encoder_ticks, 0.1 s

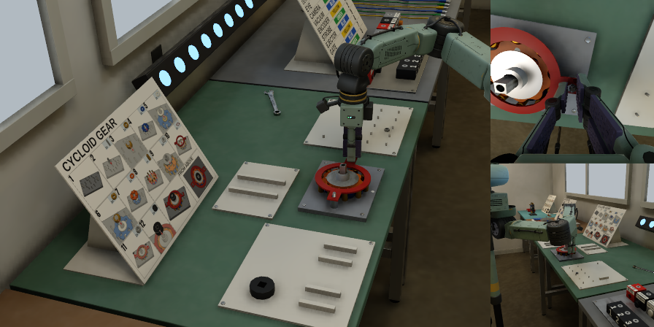R joints 76 91 -79 128 98 -98 -120, 589 -78 53, 0 0 -100, -13 -99 0, 12. Torso joints 569. Base. Camera 680 1383 912, 10 -85 -52, -99 -8 -6
2912,3087,1147,3508,3160,934,688,12,569,0,0,2048

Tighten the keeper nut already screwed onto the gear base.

2914,3102,1142,3507,3170,948,955,8,568,0,0,2048
